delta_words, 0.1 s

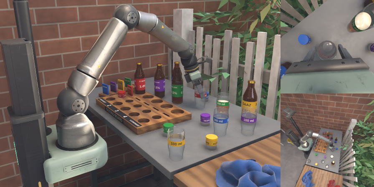R 281 447 1324, 34 94 0, 0 0 -100, 75. Base. Camera 522, -1 32 95, 100 3 0

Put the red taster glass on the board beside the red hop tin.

R down 7 tipaway 0
